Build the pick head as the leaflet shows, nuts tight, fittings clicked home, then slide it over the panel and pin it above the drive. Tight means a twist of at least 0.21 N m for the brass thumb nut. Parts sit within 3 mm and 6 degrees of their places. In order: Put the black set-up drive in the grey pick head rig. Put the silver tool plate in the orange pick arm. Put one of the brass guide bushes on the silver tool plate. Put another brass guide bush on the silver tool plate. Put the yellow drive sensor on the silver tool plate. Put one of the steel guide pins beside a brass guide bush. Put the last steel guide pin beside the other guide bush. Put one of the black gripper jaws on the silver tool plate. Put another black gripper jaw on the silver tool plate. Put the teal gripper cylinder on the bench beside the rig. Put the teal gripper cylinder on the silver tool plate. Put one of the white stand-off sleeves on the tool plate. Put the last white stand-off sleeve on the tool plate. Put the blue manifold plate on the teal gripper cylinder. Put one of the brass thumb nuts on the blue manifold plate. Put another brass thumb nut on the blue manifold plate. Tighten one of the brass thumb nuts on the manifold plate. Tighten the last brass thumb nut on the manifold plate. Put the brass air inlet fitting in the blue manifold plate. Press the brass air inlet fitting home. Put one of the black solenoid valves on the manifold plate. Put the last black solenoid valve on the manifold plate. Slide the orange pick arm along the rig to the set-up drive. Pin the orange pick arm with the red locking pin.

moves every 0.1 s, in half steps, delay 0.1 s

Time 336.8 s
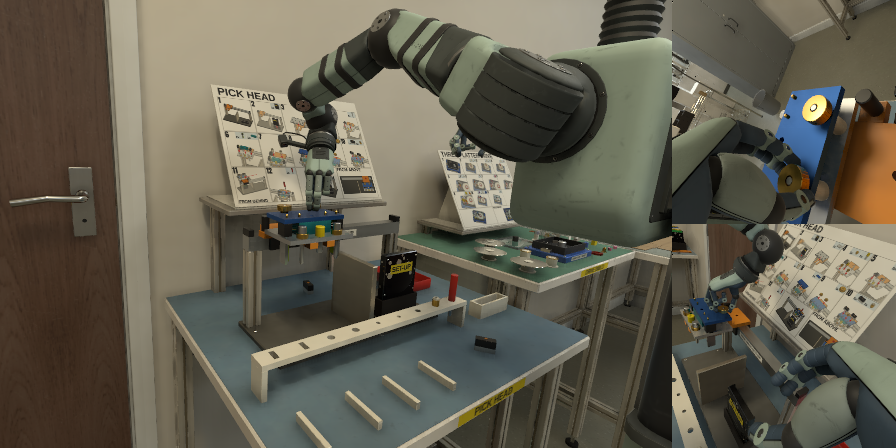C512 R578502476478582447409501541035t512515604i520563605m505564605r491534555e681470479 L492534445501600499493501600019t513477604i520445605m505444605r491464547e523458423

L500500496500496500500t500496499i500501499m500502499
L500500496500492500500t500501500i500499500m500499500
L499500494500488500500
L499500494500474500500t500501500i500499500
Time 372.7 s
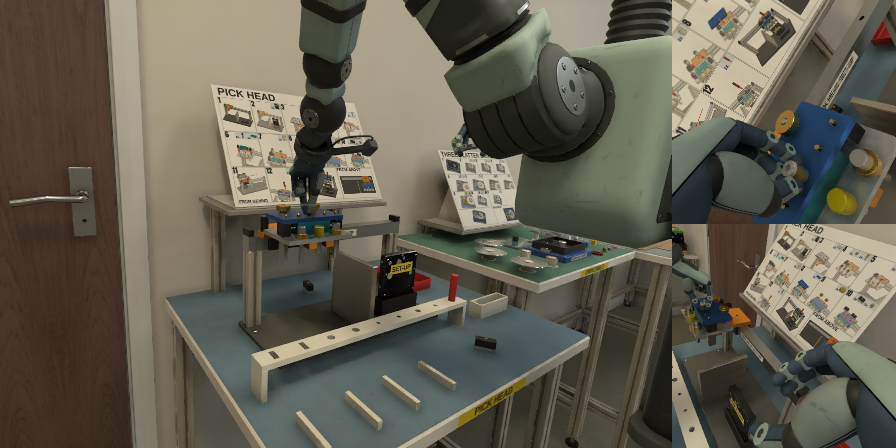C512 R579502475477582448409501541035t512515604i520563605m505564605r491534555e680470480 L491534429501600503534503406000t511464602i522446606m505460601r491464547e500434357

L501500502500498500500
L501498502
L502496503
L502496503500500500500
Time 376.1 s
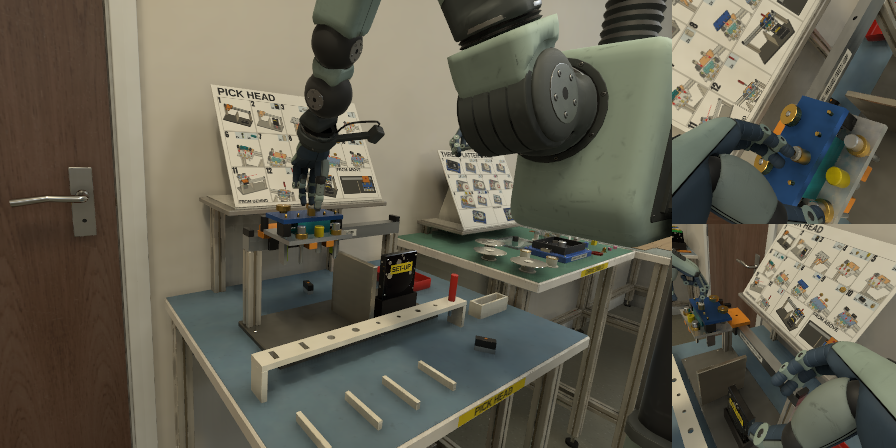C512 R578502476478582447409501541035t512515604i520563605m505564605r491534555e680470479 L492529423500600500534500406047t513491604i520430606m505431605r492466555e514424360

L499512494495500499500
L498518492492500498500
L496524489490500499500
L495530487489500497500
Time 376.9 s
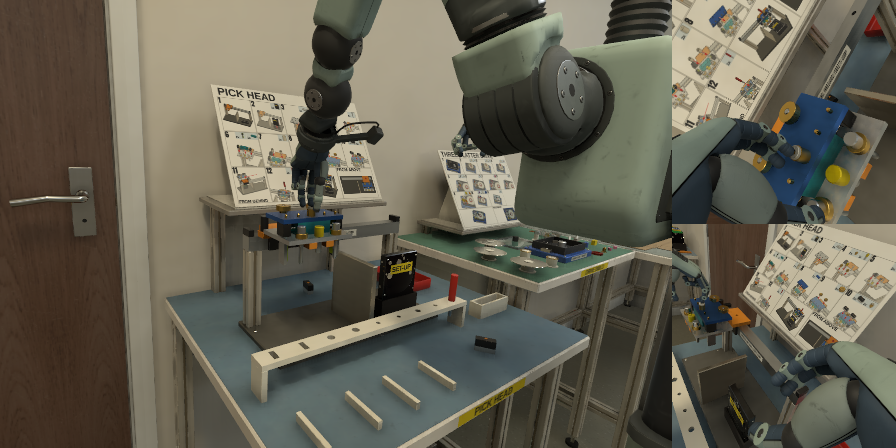C512 R579502476477582447409501541035t512515604i520563605m505564605r491534555e680470480 L492530423500600497534498406047t513491604i521431604m505430605r492466555e513424362

L496530486491498496500
L498522489494498497500i499500502
L500512493496500498500
L501504495497500499500i499500502
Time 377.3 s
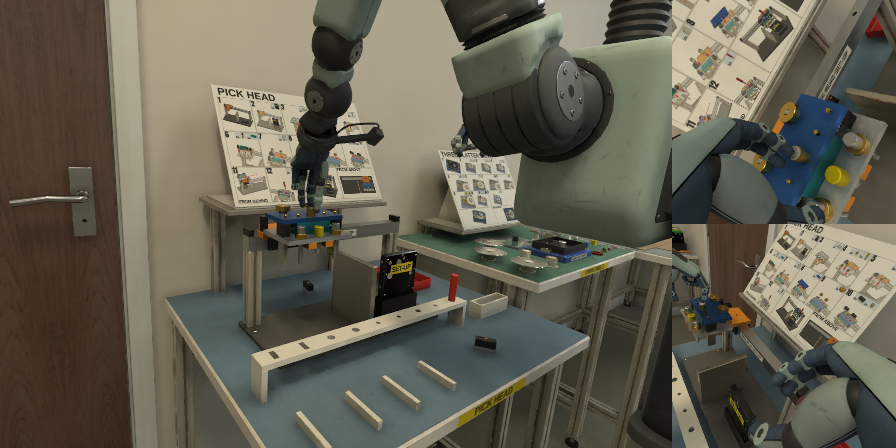C512 R578502476478582447409501541035t512515604i520563605m505564605r491534555e680470480 L492530423499600499534499406047t513491604i520431605m505430605r492466555e513425361

L501498497497500499500
L502492499500498500500
L502488499
L502488496i500500499e516490507
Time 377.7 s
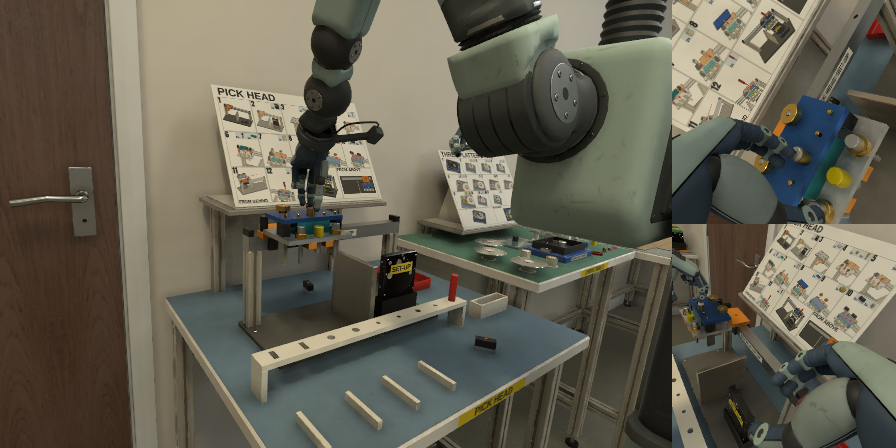C512 R578502476478582447409501541035t512515604i520563605m505564605r491534555e680470480 L492529423500600500534500406047t513491604i519431606m505430605r492466555e514424360

Li501500499
hold
hold
hold
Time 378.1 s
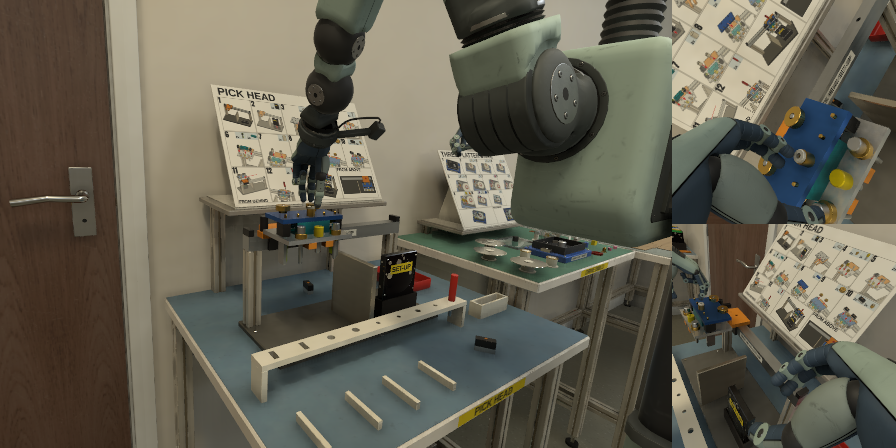C512 R578502476478582447409501541035t512515604i520563605m505564605r491534555e680470479 L492528423500600500535500406047t513491604i520431605m505430605r492466555e517423360

hold
L510496501500512496500t500498500i500502500m500502500e498502501
L523496507502524492500t500494500i500505500m500505500e493504500
L549506520504536486500
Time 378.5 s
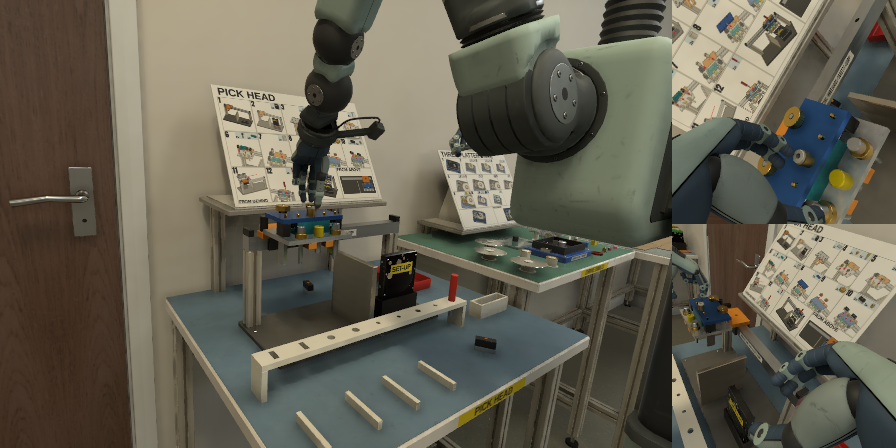C512 R578502476478582447409501541035t512515604i520563605m505564605r491534555e680470479 L493527423502600499530499405046t513490604i520431605m505431605r492466555e516423360

L571520530503546482500t500495500i500505500m500505500
L586532536501550481500t500496500i500505500m500505500
L592538539501550481500t500499500i500501500m500501500
L596544537499546482500t500490499i499505499m500505499r500500499
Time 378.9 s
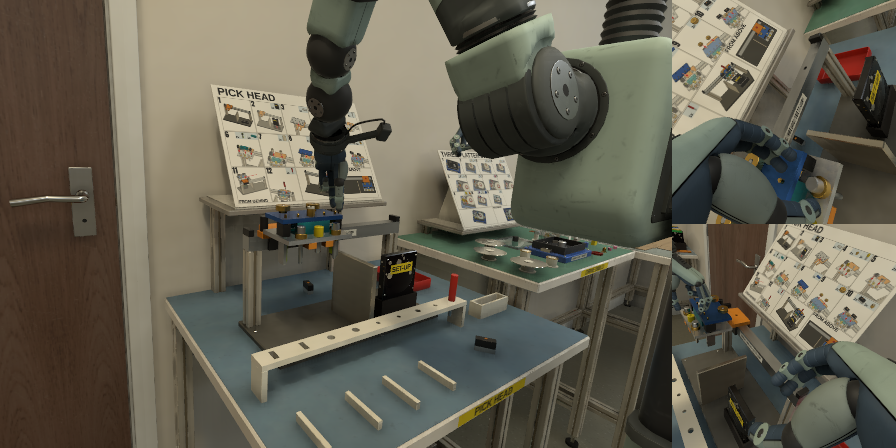C512 R578502476478582447409501541035t512515604i520563605m505564605r491534555e680470480 L509532430513599498498498400033t513484604i520438605m505438605r492466555e508428367

L596546534500542484500t499500500i500501500m500501500r500500501
L597550527499534487500t500497500i500503500m500502500r500500501
L595552521498528489500t500502500i500499500m500499500r500500501
L594556515t500501500
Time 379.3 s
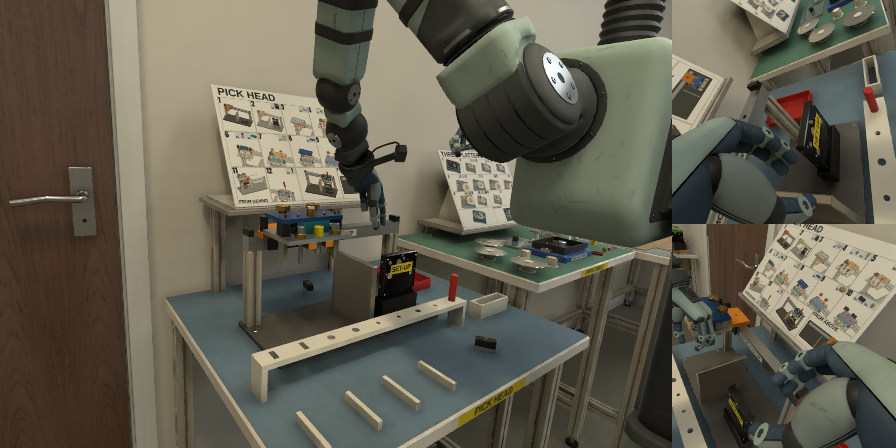C512 R578502476478582447409501541035t512515604i520563605m505564605r491534555e680470479 L526541436522597493472499404028t512481604i520440605m505440605r492466556e504434380

L596558509501506497500i500499500
L594560503
L593562497502500499500
L589564490
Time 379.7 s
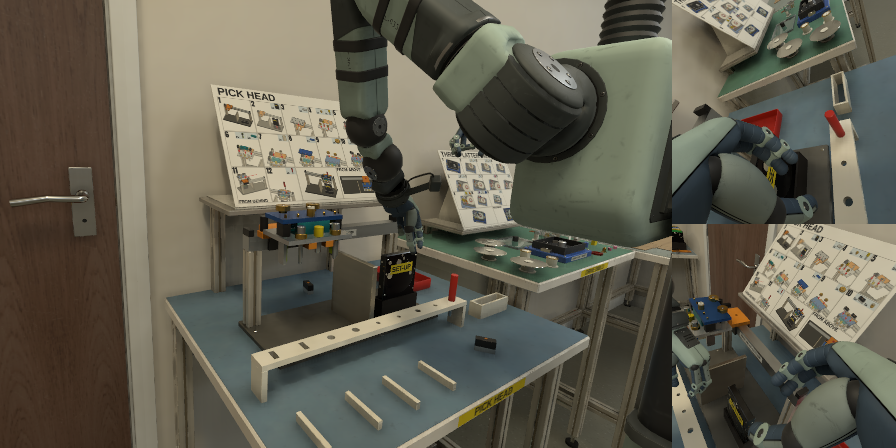C512 R578502476478582447409501541035t512515604i520563605m505564605r491534555e681470479 L546553438524597490465499406030t512482604i520439605m505439605r492466556e505444398

L589566485
L585570483
L581574480
L575578477
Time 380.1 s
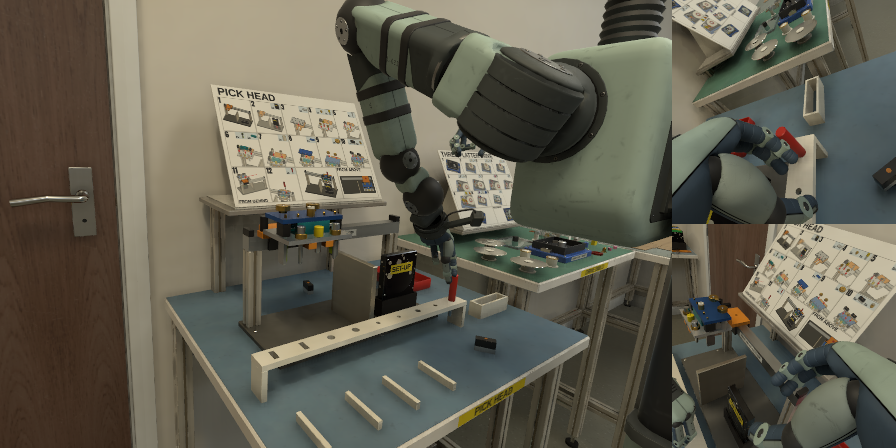C512 R578502476478582447409501541035t512515604i520563605m505564605r491534555e681470479 L565567436524596490465499406030t512482604i520439605m505439605r492466556e510459416

L567580480
L550576482
L534568487
L518550492
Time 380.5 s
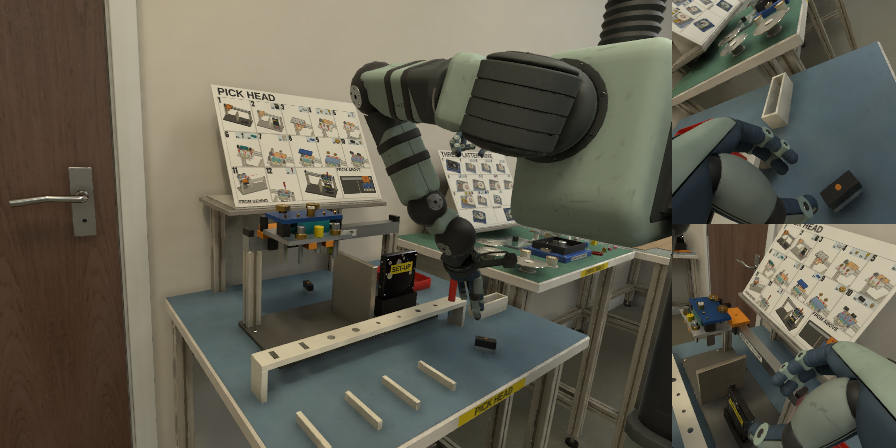C512 R578502476478582447409501541035t512515604i520563605m505564605r491534555e680470479 L580585432525596490465499406030t512482604i520439605m505439605r492466556e518485428

L506534494
L501516497
L501506497
hold
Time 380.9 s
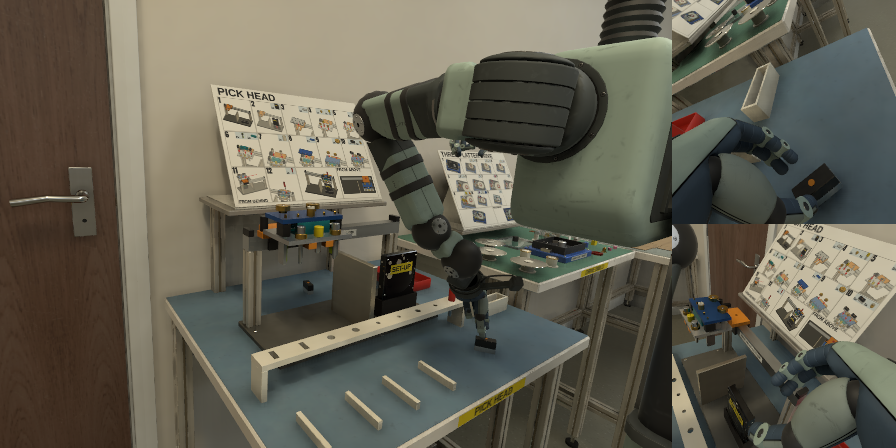C512 R578502476478582447409501541035t512515604i520563605m505564605r491534555e680470479 L581591431525596490465500406030t512482604i520439605m505439605r492466556e519490429

hold
hold
hold
L496498498
hold
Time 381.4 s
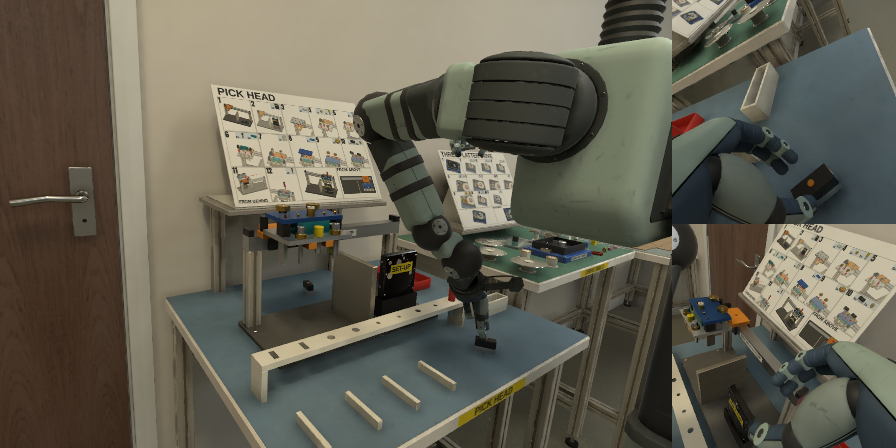C512 R578502476478582447409501541035t512515604i520563605m505564605r491534555e680470479 L581591431525596491465500406030t512482604i520439605m505439605r492466556e519490429

L497498499
hold
hold
hold
L503514494
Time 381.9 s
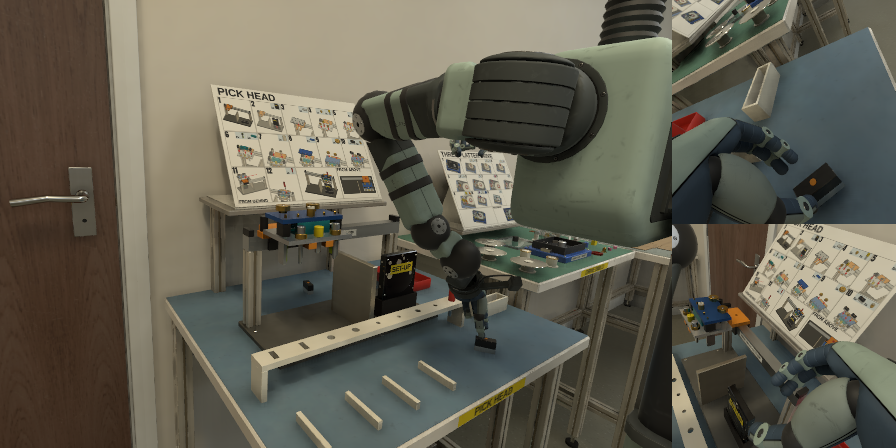C512 R578502476478582447409501541035t512515604i520563605m505564605r491534555e680470479 L581591431525596490465500406030t512482604i520439605m505439605r492466556e519490429

L508528490501498502500
L508530490
L506524494
L502514496500500500500
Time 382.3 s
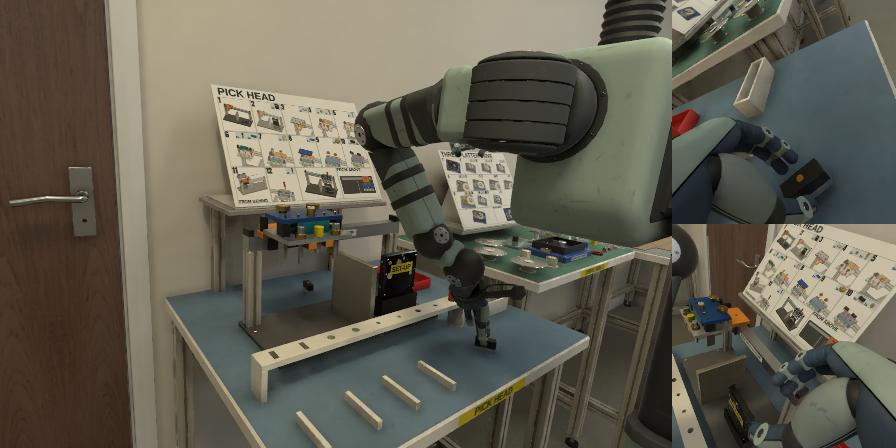C512 R578502476478582447409501541035t512515604i520563605m505564605r491534555e680470479 L582595430524597491466500406030t512482604i520439605m505439605r492466556e520495429

hold
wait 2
Lt500498500i500503500m500503500
Lt500494500i500507500m500506500
Lt500491500i500510500m500509500
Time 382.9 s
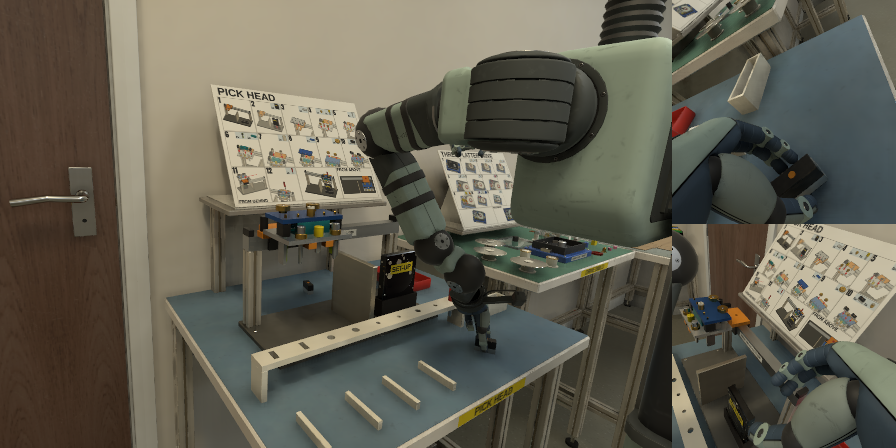C512 R578502476478582447409501541035t512515604i520563605m505564605r491534555e680470479 L583597430524597491466499406028t513481604i520441605m505440605r492466556e521497429

Lt500499500i500501500m501500500
Lt501494499i500503499m500502499r500500499
Lt500500501i500502500m500502500
Lt500498500i500504500
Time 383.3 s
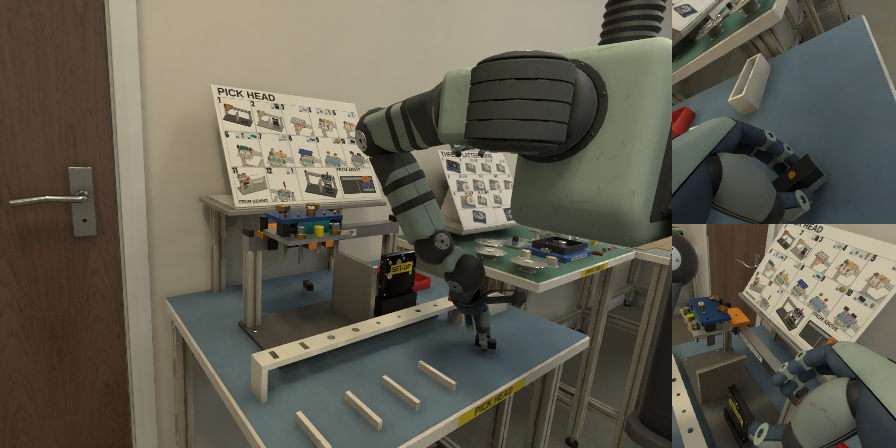C512 R578502476478582447409501541035t512515604i520563605m505564605r491534555e680470479 L583597430524597491466499406018t513476604i520446605m505444605r492466556e521497429

Lt500503501i500503501m500503501
Lt500498500i500501500m500499500
Lt501492498i499503499m500502499
Lt501485495i499506497m500505497r500500497
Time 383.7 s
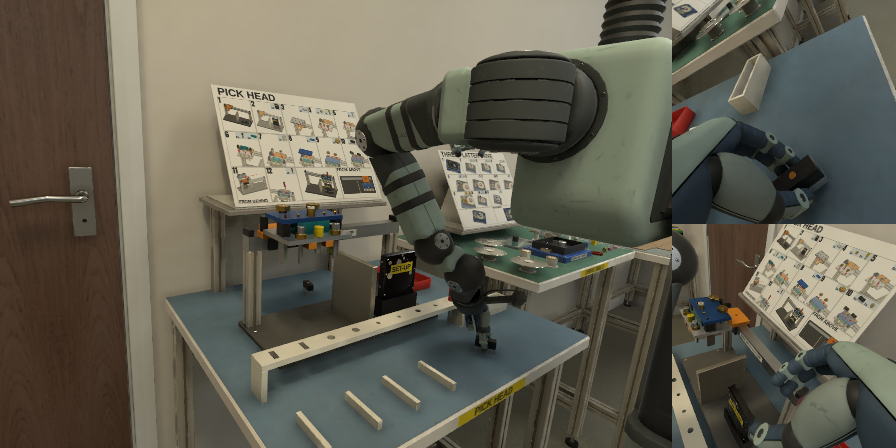C512 R578502476478582447409501541035t512515604i520563605m505564605r491534555e680470479 L583597430524597491466499406014t513475605i520449606m505447605r492466555e521497429

Lt501483494i499508497m500507497
L494492494t501485495
L483478491i499509497m500507497r500500498
L461468485r500500498
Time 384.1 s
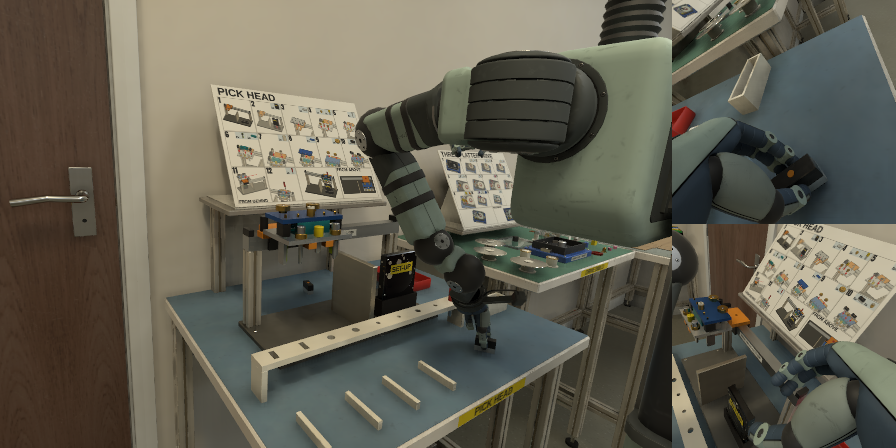C512 R578502476478582447409501541035t512515604i520563605m505564605r491534555e680470479 L582596430524597491466499406011t512472604i520449605m505448604r492466552e519495429

L433462477r500500498
L414456476
L407446483t502485495r500499498
L413436493
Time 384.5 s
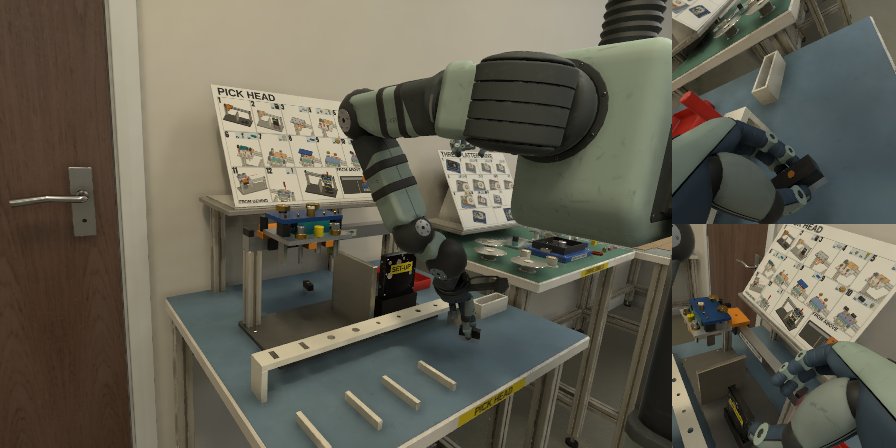C512 R578502476478582447409501541035t512515604i520563605m505564605r491534555e680470480 L570589427524597491466499406011t512472604i520449605m506448604r492466550e510488424

L422428501
L429420509r500499498
L434414513
L438410517
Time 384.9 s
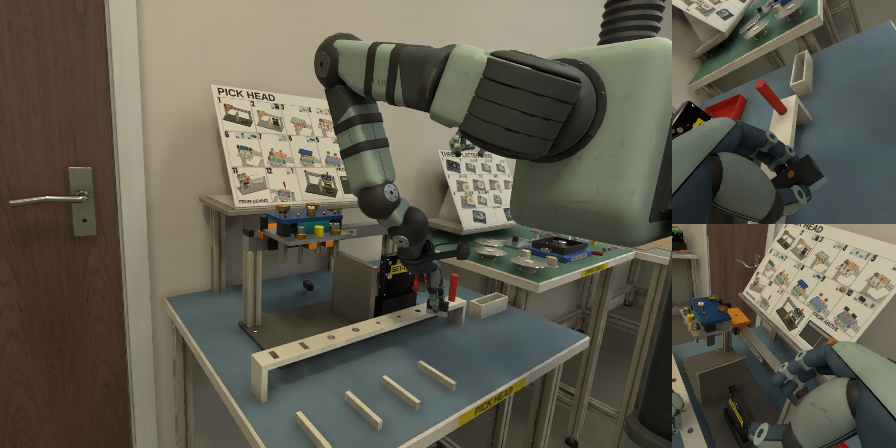C512 R578502476478582447409501541035t512515604i520563605m505564605r491534555e681470479 L551572428524597491466500406011t512472604i520449605m506448604r492465548e502461411

L441410518
L441408518
L441410518
L439410515500496500500
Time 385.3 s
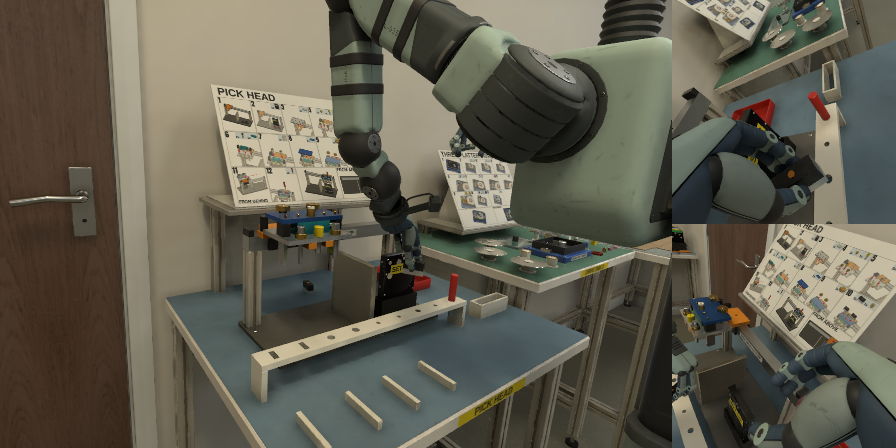C512 R578502476478582447409501541035t512515604i520563605m505564605r491534555e681470479 L541556432524597491466500406011t512472604i520449605m506448604r492464547e505445400

L435412512500486500500
L430416506500476500500t503485495
L424422500500466500500
L419430492500460500500
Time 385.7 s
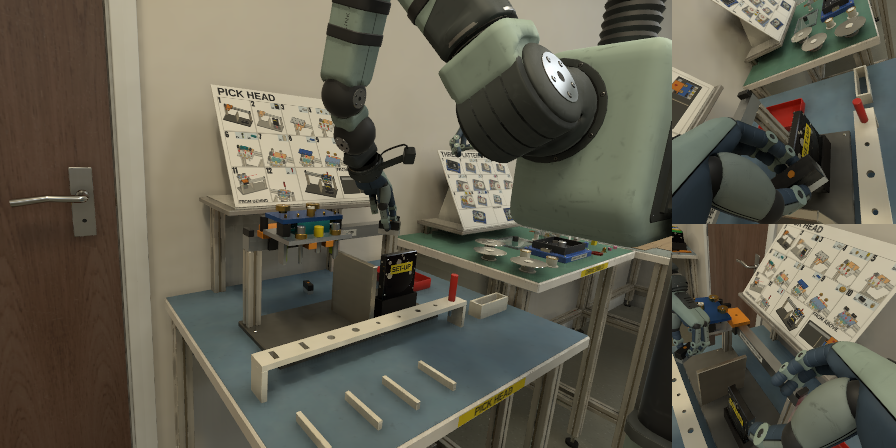C512 R578502476478582447409501541035t512515604i520563605m505564605r491534555e681470479 L527538435524597493475500403011t512472604i520449605m506448604r492464547e511430384

L411438487500454500500
L406450478500452500500
L403462473500448500500
L401480465500448500500
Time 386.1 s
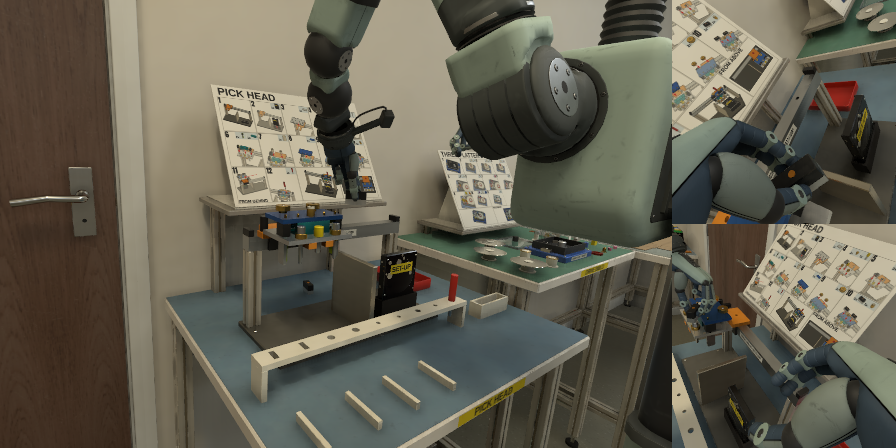C512 R578502476478582447409501541035t512515604i520563605m505564605r491534555e681470479 L506524433526597502511500401011t513472604i520449605m506448604r492464547e516423368

L401494461500448500500e500500484
L412510461498452501500e498502513
L430524467499458503500e492506526
L454530476501468502500
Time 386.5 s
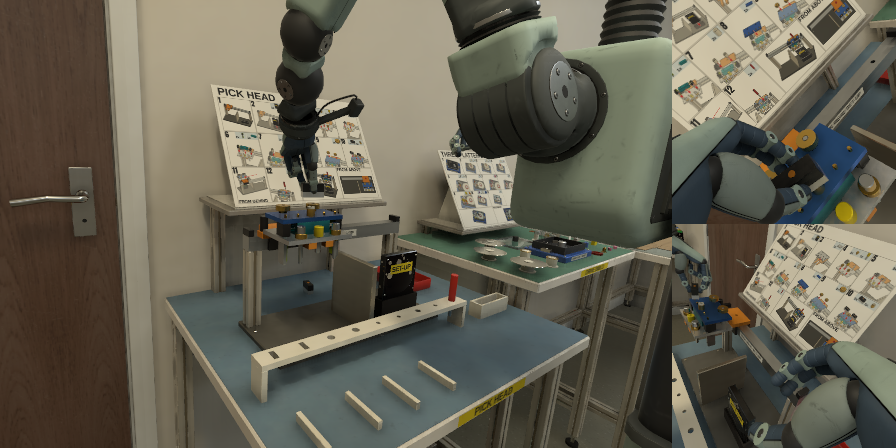C512 R578502476478582447409501541035t512515604i520563605m505564605r491534555e680470479 L489523426524597510542499409011t513472604i520449605m506448604r492464547e516423366

L475528485500478500500
L490518492500486500500
hold
hold
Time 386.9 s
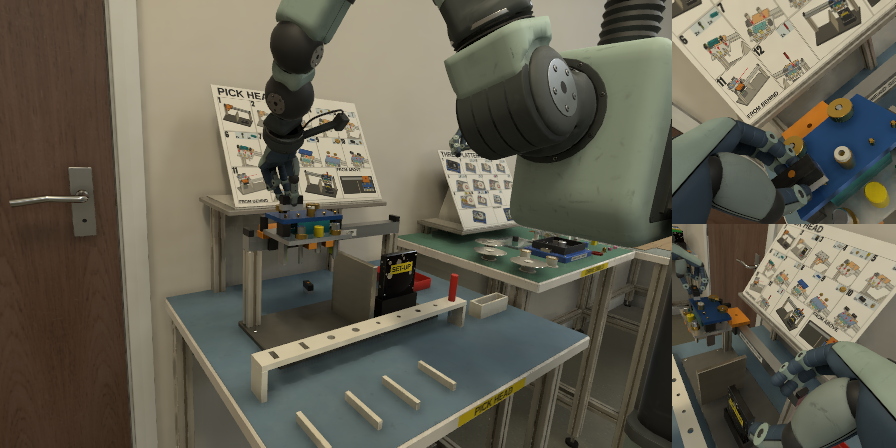C512 R578502476478582447409501541035t512515604i520563605m505564605r491534555e681470479 L482529423521597514558500419011t513472604i520449605m506448604r492464547e513425369

hold
hold
L501500497
hold
L501502497500496500500
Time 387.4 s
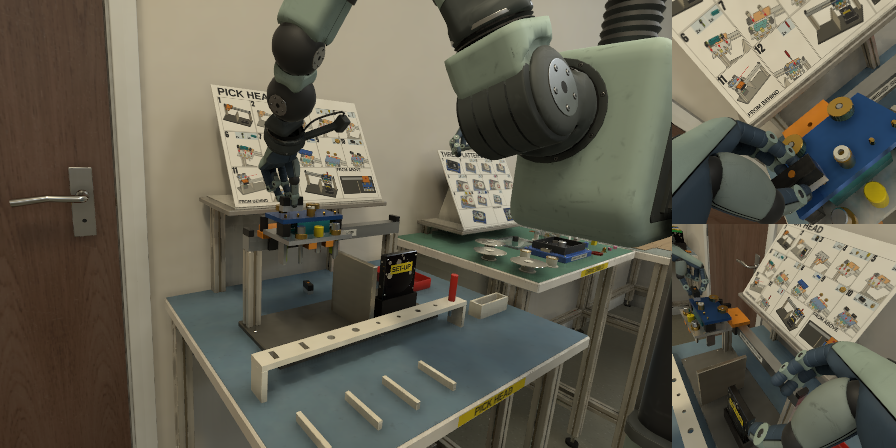C512 R578502476478582447409501541035t512515604i520563605m505564605r491534555e681470479 L482529423521597514558500419011t513472604i520449605m506448604r492464547e513425369

L502502496501494502500
L503504498503492501500
L503504498503492501500
L501506497
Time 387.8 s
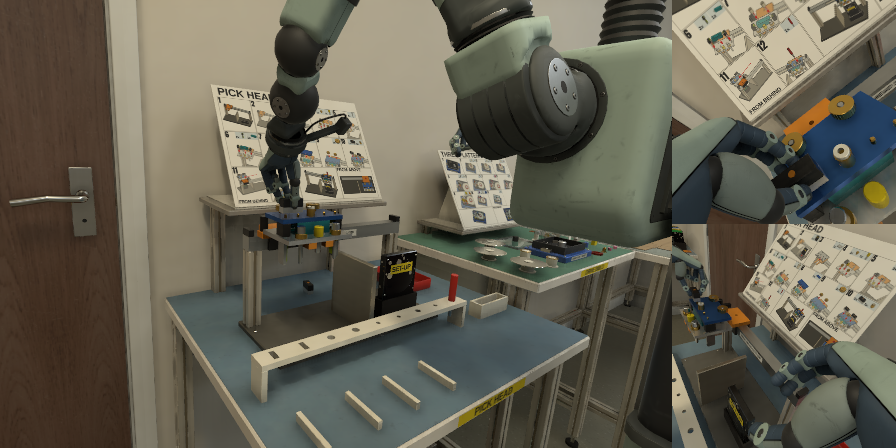C512 R578502476478582447409501541035t512515604i520563605m505564605r491534555e681470479 L482530423520597516562501421011t513472604i520449605m506448604r492464547e513425370

L501506497
hold
L502504499
L501504497
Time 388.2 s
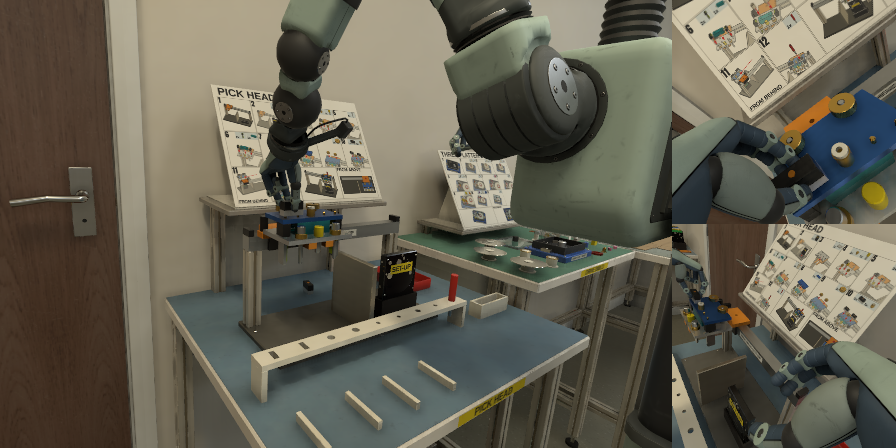C512 R578502476478582447409501541035t512515604i520563605m505564605r491534555e680470479 L482531423519597517563501422011t513473604i520449605m506448604r492464547e512426370

L501504497
L501504497
L501506497
hold
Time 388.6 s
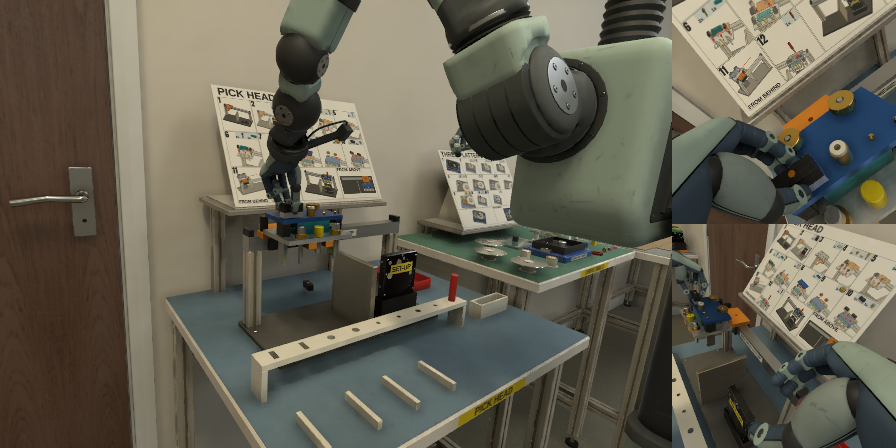C512 R578502476478582447409501541035t512515604i520563605m505564605r491534555e680470479 L482532423519597517563501422011t513473604i520449605m506448604r492464547e511426370

L501498497
hold
hold
hold
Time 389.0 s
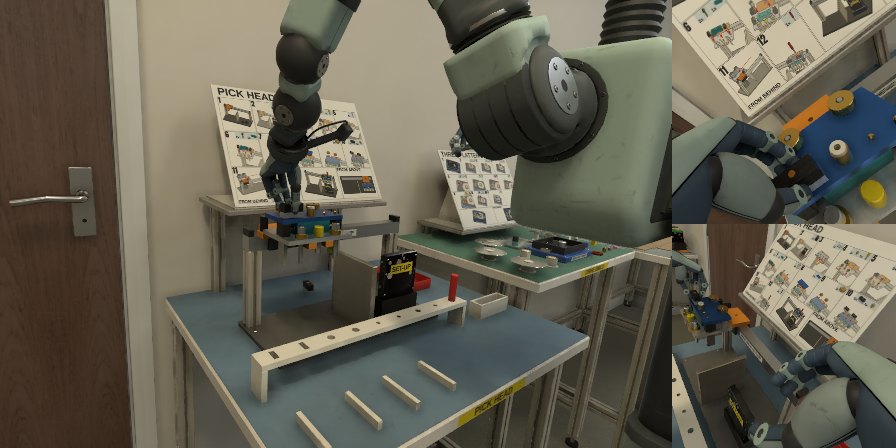C512 R578502476478582447409501541035t512515604i520563605m505564605r491534555e680470480 L482532423519597517563501422011t513473604i520449605m506448604r492464547e512426370

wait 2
L501502497t504475489i497513495m499512495
L499504498t506463478i496520491m498518490
L498508497499500498500t507462477i496520490m498518490
L497514495496500498500i497521490m498519490
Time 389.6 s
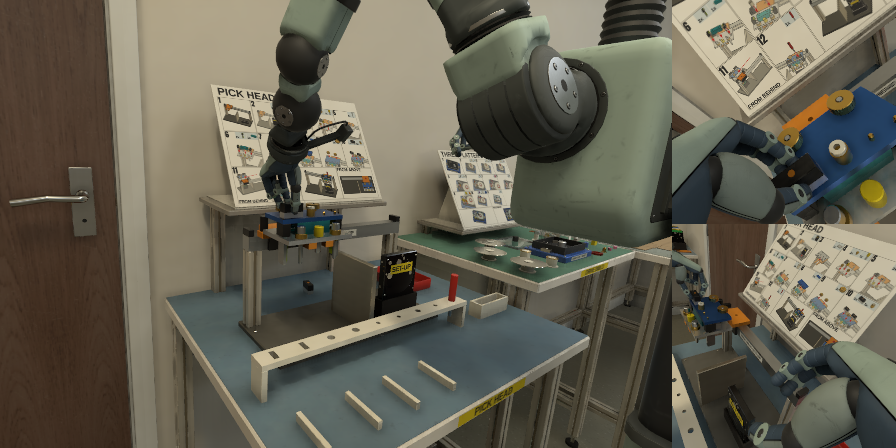C512 R578502476478582447409501541035t512515604i520563605m505564605r491534555e680470479 L482532423519597517563501422009t514472604i519450605m507449604r492464547e511427370

L498520492495500499500
L497524490
L494528490495498499500t505462477m499518491
L493530488
